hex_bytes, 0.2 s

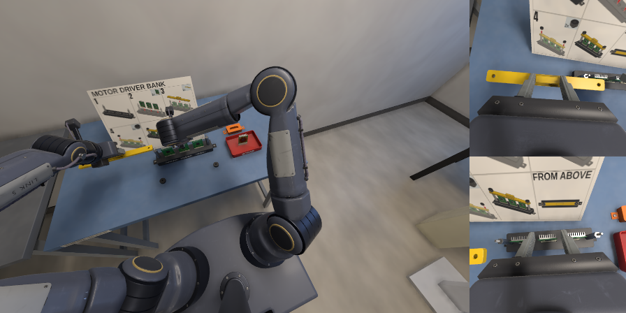R -239 529 447, -21 80 56, 94 1 35, 53. L -456 485 337, -20 82 54, 94 0 35, 49. Base. Camera 646, 0 83 56, 100 0 0

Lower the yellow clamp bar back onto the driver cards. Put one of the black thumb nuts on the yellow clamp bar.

7FD9816BB8637C676B85383D9F4810800800800A3F800800800
